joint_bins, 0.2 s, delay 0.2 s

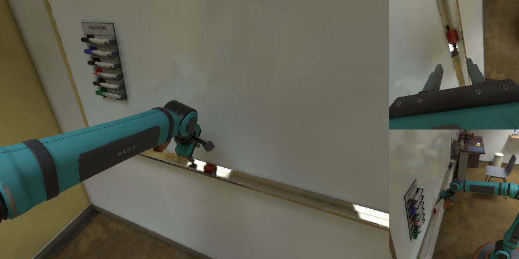R joints -8 -12 111 8 52 -106, 632 108 994, 46 18 -87, -81 -31 -49, 51. Camera 221 -278 1432, 63 59 -52, 69 -73 1

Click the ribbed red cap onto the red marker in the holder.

131 135 124 125 136 126 119
